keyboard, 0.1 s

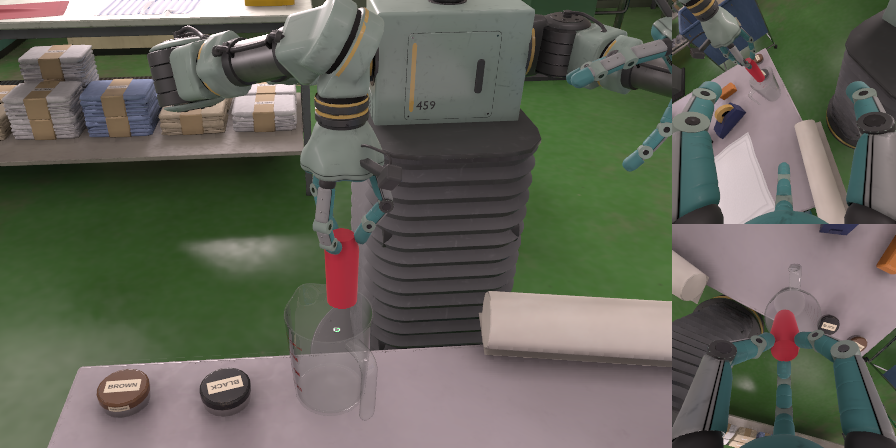R 5 411 642, 1 100 -1, -100 0 -6, 29, tips 0 -21 146, 19 11 146, -21 12 147. L 319 277 722, -78 62 7, -1 -11 99, 142, tips 0 82 147, 71 -41 147, -71 -41 147. Camera 677, 0 53 85, 100 1 0

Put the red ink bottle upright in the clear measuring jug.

R> a3 x15
